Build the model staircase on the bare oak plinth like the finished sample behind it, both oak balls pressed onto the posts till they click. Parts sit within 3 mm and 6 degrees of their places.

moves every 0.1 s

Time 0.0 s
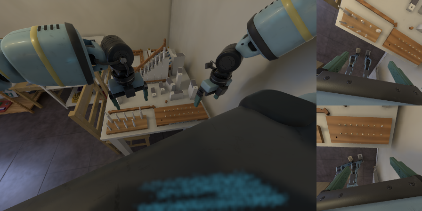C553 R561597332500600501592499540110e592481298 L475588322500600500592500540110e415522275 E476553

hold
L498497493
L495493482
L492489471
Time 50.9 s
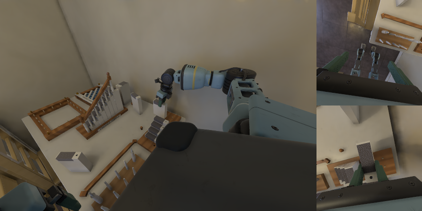C538 R510609392483598512561501580031e586547348 L449578249500600500553500585110e397543196 E443538

R516499460499497500500
R512504468499498500500
R507509479
R503512488499499500500
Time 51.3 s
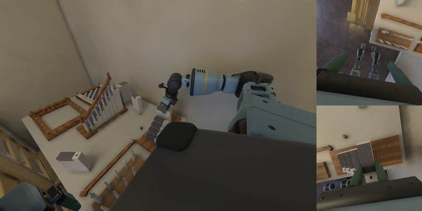C538 R515611378482598511558502581031e595548342 L449578249500600500553500585110e397543196 E443538

R500508495
R500502498
hold
hold
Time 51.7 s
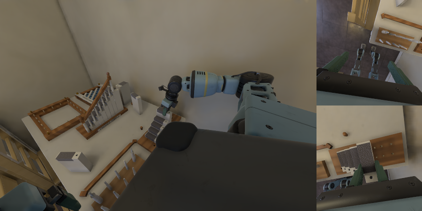C538 R516613376482598510558502582031e595548342 L449578249500600500553500585110e397543196 E443538

R499502499
R498505498
R499505498
R500504499
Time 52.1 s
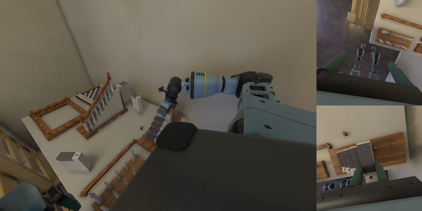C538 R515615376482598510558502582031e595548342 L449578249500600500553500585110e397543196 E443538

R500503500
R499502500
R499502500
R500503500
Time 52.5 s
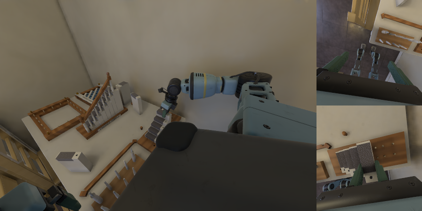C538 R515616376482598510558502582031e595548342 L449578249500600500553500585110e397543196 E443538

R501505499501500500500
R501505498
R500505498501500501500e501503498
R500504499e501503498
